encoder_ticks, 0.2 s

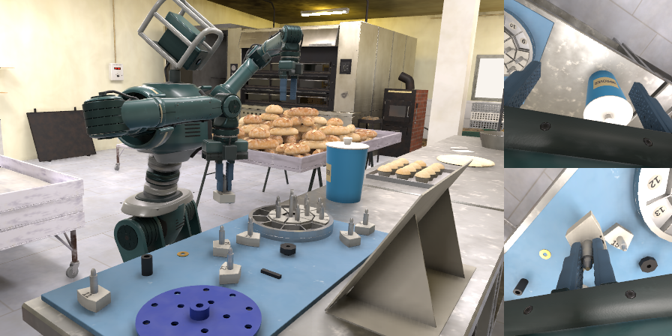R joints 105 69 -95 131 -80 94 -72, 334 -257 157, 0 -1 -100, 72 70 -1, 13. L joints 155 45 -121 104 135 -100 51, 356 217 375, 0 0 -100, 0 100 0, 110. Torso joints 477. Base. Camera 781 -1221 436, -35 91 -21, 93 37 3
3245,2830,965,3536,1138,3114,1226,13,3809,2557,676,3229,3589,914,2624,110,477,0,0,2048

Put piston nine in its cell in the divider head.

3220,2696,982,3480,1141,3091,1157,0,3809,2558,676,3229,3589,914,2624,110,477,0,0,2048
